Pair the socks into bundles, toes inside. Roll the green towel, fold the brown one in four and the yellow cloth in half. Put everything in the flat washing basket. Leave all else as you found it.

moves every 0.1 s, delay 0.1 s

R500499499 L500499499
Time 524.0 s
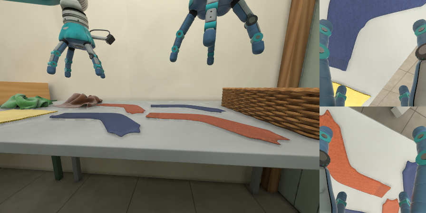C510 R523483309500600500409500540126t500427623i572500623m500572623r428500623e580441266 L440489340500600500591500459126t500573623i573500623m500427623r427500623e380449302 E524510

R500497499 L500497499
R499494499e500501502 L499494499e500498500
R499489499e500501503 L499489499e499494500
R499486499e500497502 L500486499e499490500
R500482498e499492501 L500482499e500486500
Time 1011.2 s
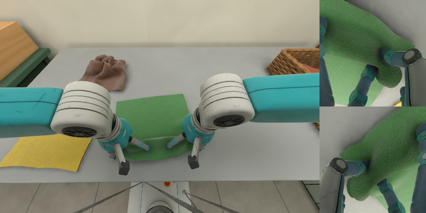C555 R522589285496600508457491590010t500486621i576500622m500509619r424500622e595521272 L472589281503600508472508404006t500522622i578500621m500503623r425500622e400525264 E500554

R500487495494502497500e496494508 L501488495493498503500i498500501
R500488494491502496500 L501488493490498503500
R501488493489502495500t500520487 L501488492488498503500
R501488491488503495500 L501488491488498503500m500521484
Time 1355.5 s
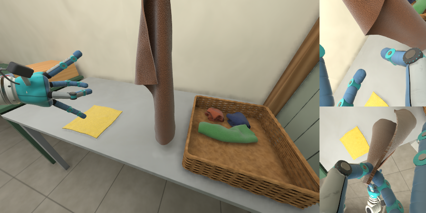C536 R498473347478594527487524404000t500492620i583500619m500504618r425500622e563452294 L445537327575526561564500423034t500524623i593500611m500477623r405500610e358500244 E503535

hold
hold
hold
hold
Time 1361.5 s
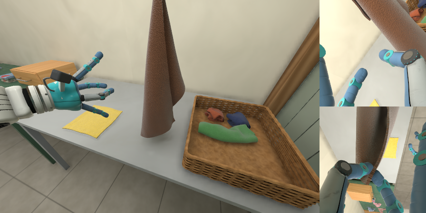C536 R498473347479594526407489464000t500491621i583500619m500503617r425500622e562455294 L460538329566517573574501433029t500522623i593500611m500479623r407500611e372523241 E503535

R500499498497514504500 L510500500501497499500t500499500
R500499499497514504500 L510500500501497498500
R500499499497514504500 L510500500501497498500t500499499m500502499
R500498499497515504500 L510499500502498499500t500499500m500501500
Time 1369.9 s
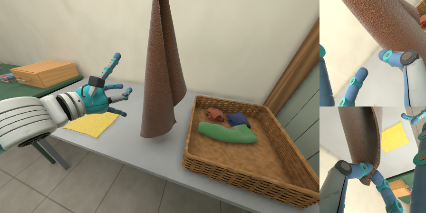C536 R498473347474594522404472506000t500492620i583500619m500503617r425500622e562456294 L472539330558510581581500442026t500520623i593500612m500481623r407500611e388537238 E503535

R501498498500489500500
R500499498500489500500
R500499498500490500500
R500498498500490500500
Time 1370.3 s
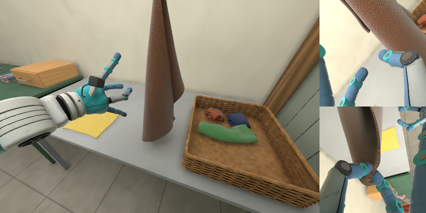C536 R498473346471594517404472490000t500492620i583500619m500503617r425500622e562456294 L472539330558510581581500442026t500520623i593500612m500481623r407500611e388537238 E503535

R500498498500489500500
R500498498500489500500
R500499498500489500500
R500498498501489500500
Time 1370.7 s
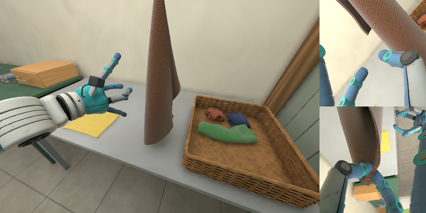C536 R498473346468594512408472474000t500492620i583500619m500503617r425500622e561456294 L472539330558510581581500442026t500520623i593500612m500481623r407500611e388537238 E503535

R501498498500490500500
R501498498500490500500
R500499499500489500500
R500498499500489500500
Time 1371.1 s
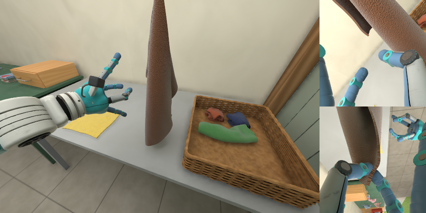C536 R498473345467594507413472459000t500492620i583500619m500503617r425500622e560455294 L472539330558510581581500442026t500520623i593500612m500481623r407500611e388537238 E503535

R500498498500489500500
R500499498500489500500
R500499498500490500500
R500498498500492500500
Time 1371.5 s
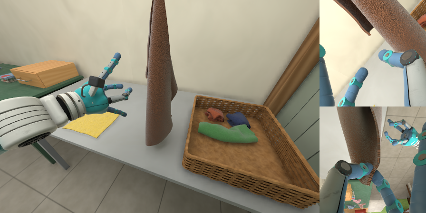C536 R498473345466594501421472445000t500492620i583500619m500503617r425500622e557454294 L472539330558510581581500442026t500520623i593500612m500481623r407500611e388537238 E503535

R500498498501494500500
R500498499501495500500
R501498499500496500500
R500498499500497500500
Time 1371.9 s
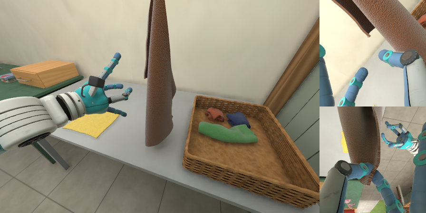C536 R498473345466594498426472438000t500492620i583500619m500503617r425500622e556453293 L472539330558510581581500442026t500520623i593500612m500481623r407500611e388537238 E503535

hold
hold
hold
hold
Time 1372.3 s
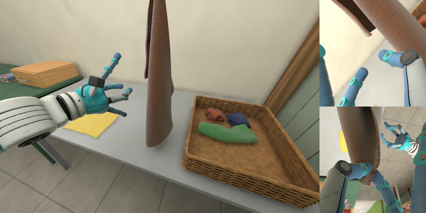C536 R498473345466594498427472437000t500492620i583500619m500503617r425500622e556453293 L472539330558510581581500442026t500520623i593500612m500481623r407500611e388537238 E503535

hold
hold
hold
hold
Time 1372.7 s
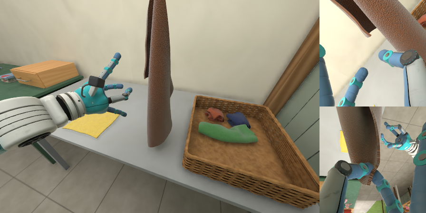C536 R498473345466594498427472437000t500492620i583500619m500503617r425500622e556453293 L472539330558510581581500442026t500520623i593500612m500481623r407500611e388537238 E503535

hold
hold
hold
hold
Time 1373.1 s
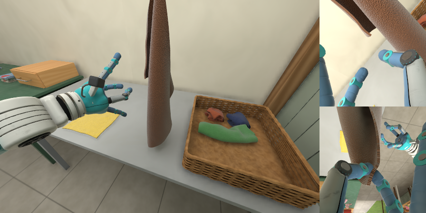C536 R498473345466594498427472437000t500492620i583500619m500503617r425500622e556453293 L472539330558510581581500442026t500520623i593500612m500481623r407500611e388537238 E503535

hold
hold
hold
hold
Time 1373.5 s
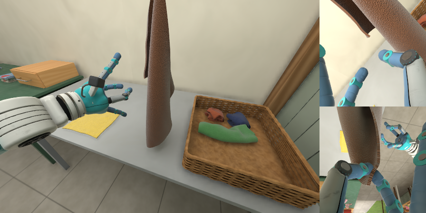C536 R498473345466594498427472437000t500492620i583500619m500503617r425500622e556453293 L472539330558510581581500442026t500520623i593500612m500481623r407500611e388537238 E503535

hold
hold
hold
hold
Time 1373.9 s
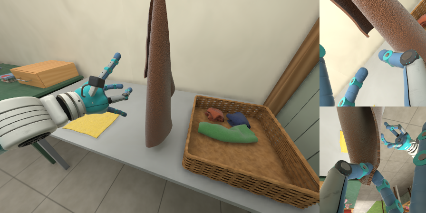C536 R498473345466594498427472437000t500492620i583500619m500503617r425500622e556453293 L472539330558510581581500442026t500520623i593500612m500481623r407500611e388537238 E503535

hold
hold
hold
hold
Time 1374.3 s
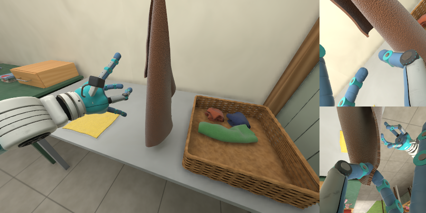C536 R498473345466594498427472437000t500492620i583500619m500503617r425500622e556453293 L472539330558510581581500442026t500520623i593500612m500481623r407500611e388537238 E503535

hold
hold
hold
hold
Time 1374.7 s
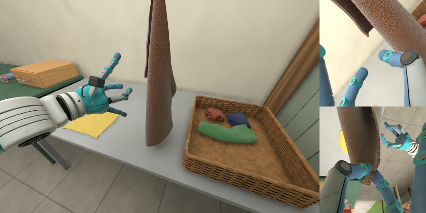C536 R498473345466594498427472437000t500492620i583500619m500503617r425500622e556453293 L472539330558510581581500442026t500520623i593500612m500481623r407500611e388537238 E503535

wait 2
L503498506502505498500
L506497513503510497500m500499500
R500499499 L507496517503512496500
L507495517503512496500
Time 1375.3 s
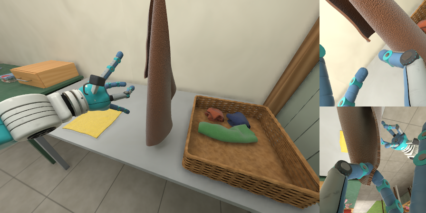C536 R498473345466594498427472437000t500492620i583500619m500503617r425500622e556453293 L474538335567504574574499433027t500520623i593500612m500480623r407500611e386534245 E503535

L508495516504511497500
L508495515504511497500m500499500
L507496516503512497500
L506496515503511497500
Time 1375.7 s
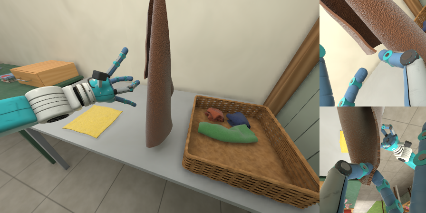C536 R498473345466594498427472437000t500492620i583500619m500503617r425500622e556453293 L477536341578498563563500422027t500520623i593500612m500480623r407500611e386530253 E503535

L504497509502507498500
L502498502
hold
hold
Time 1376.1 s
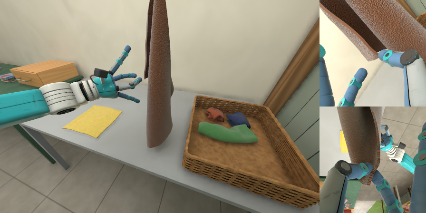C536 R498473345466594498427472437000t500492620i583500619m500503617r425500622e556453293 L479536344583494556556500417028t500520623i593500612m500479623r407500611e388527260 E503535

L500498499
hold
hold
hold
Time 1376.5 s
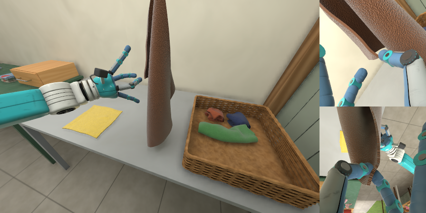C536 R498473345466594498427472437000t500492620i583500619m500503617r425500622e556453293 L479536344583495556556500417028t500520623i593500612m500479623r407500611e388527260 E503535

hold
hold
hold
hold
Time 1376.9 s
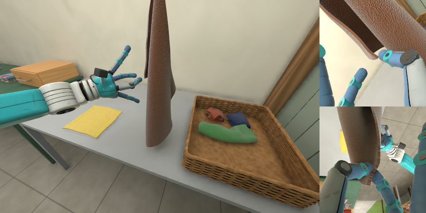C536 R498473345466594498427472437000t500492620i583500619m500503617r425500622e556453293 L479536344583495556556500417028t500520623i593500612m500479623r407500611e388527260 E503535

hold
hold
hold
hold
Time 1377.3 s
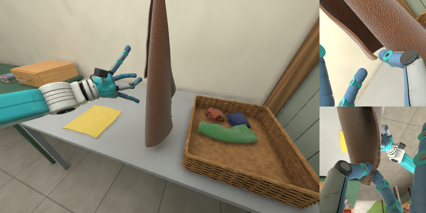C536 R498473345466594498427472437000t500492620i583500619m500503617r425500622e556453293 L479536344583495556556500417028t500520623i593500612m500479623r407500611e388527260 E503535

hold
L501497501
L503496502
L504496503
L504497503
L505497504
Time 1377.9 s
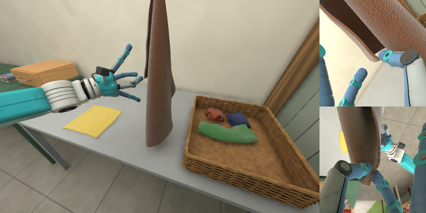C536 R498473345466594498427472437000t500492620i583500619m500503617r425500622e556453293 L480535346583495556556500417028t500520623i593500612m500479623r407500611e389526262 E503535

L505497504
L506496503
L506497503
L507497504
